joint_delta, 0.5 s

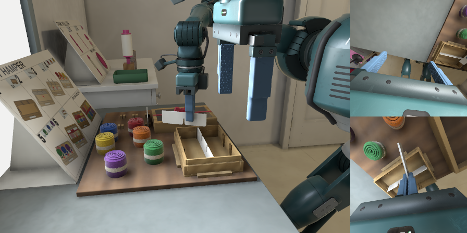R joints 117 37 -111 112 -71 78 -89, 407 -130 108, 0 0 -100, -38 -93 0, 2. L joints 124 46 -95 105 118 -103 60, 399 196 254, 0 0 -100, 0 -100 0, 110. Torso joints 244. Base. Camera 527 539 357, -11 -93 -34, -99 13 -3

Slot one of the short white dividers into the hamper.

R488411534543502474441498 L499501499502499502500500 T501
